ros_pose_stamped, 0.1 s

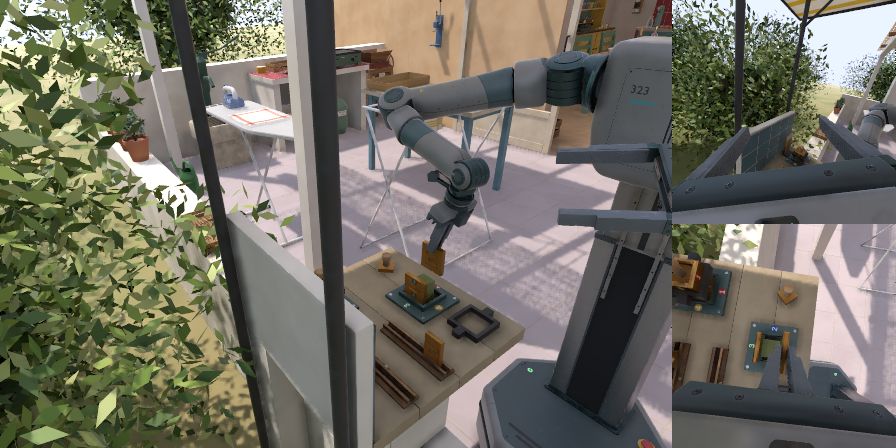R 380 -357 956, -1 -33 -94, -100 3 0, 12. L 567 20 1322, 50 -86 -12, -81 -51 30, 128. Camera 1176 265 1583, -52 -70 -49, -79 61 -4
right_pose: {position: {x: 0.3799, y: -0.3573, z: 0.9557}, orientation: {x: 0.688, y: -0.706, z: 0.116, w: 0.120}}
right_gripper: {position: 0.0117}
left_pose: {position: {x: 0.5668, y: 0.0196, z: 1.3223}, orientation: {x: 0.698, y: -0.270, z: 0.516, w: 0.416}}
left_gripper: {position: 0.1280}

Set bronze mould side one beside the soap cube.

right_pose: {position: {x: 0.3777, y: -0.3577, z: 0.9306}, orientation: {x: 0.688, y: -0.705, z: 0.118, w: 0.123}}
right_gripper: {position: 0.0000}
left_pose: {position: {x: 0.5663, y: 0.0196, z: 1.3223}, orientation: {x: 0.698, y: -0.270, z: 0.516, w: 0.417}}
